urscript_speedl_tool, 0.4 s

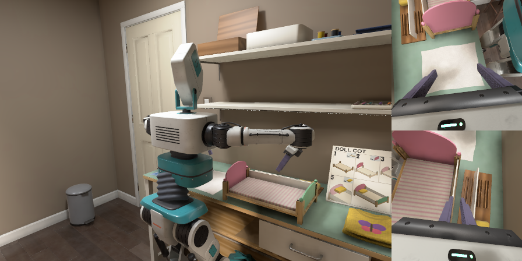R 459 470 1286, -38 87 32, 64 -1 77, 22. L 36 432 1468, 31 91 -28, -67 0 -74, 128. Base. Camera 610, -1 18 98, 100 4 0

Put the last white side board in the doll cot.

speedl(in_tool([-0.045, 0.153, 0.048, -0.03, 0.00, 0.04]), a=5) # right
rq_move(211) # right
speedl(in_tool([0.000, 0.000, 0.000, 0.00, 0.00, 0.00]), a=5) # left
rq_move(0) # left
set_base([0.000, 0.000, 0.000])
